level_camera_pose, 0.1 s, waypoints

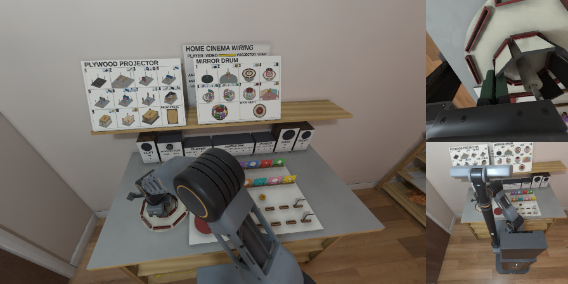R -211 638 335, 0 100 1, -10 -1 100, 3. Base. Head -6 39. Camera 740, 0 63 78, 100 0 0
R447659334500600501490499600003 B500500500 E500500

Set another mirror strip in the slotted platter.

R447660334500600501490499600000 E497501
